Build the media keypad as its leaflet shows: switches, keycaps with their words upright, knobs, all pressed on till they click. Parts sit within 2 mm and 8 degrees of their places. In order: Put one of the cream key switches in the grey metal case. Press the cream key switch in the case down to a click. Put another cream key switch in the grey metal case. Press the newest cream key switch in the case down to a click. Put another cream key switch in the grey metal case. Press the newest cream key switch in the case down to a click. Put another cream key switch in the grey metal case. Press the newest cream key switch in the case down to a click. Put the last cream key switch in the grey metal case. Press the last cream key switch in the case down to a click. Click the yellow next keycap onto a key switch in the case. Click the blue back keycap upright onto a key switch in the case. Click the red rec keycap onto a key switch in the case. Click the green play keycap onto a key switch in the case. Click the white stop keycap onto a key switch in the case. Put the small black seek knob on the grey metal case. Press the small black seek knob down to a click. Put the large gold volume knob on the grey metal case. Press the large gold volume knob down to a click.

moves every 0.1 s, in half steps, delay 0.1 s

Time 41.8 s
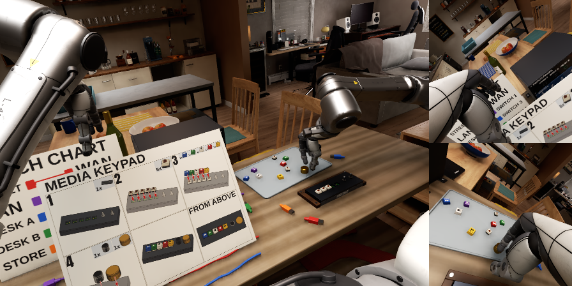C524 R564606425501600499479501598011t515531634i516570636m507547580r489543571e653559421 L434542370500600500536500407103t509510633i525388635m507387635r489387631e430549281

R465518567503526503500
R477522546504520501500
R489524525504514501500
R497516510
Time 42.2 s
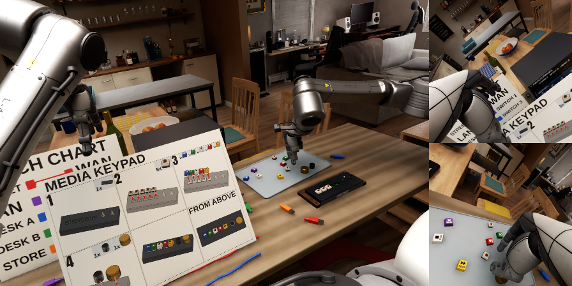C524 R555609441500600499499501600011t515531634i516569635m507547580r489543571e642562422 L434542370500600500536500407103t509510633i525388635m507387635r489387631e430549281

R502506501502502501500
hold
hold
R496520499
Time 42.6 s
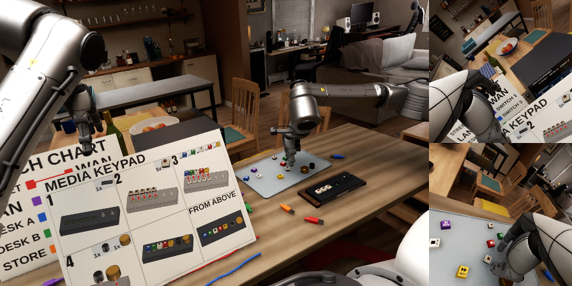C524 R554612444500600500504500600011t515531634i516569635m507547580r489543571e641563423 L434541370500600500536500407103t509510633i525388635m507387635r489387631e430549281

R492540501t500501500i500499500e487534502
R494536500t501504500i501496500
R498520499
R503508497t500504500i500496500
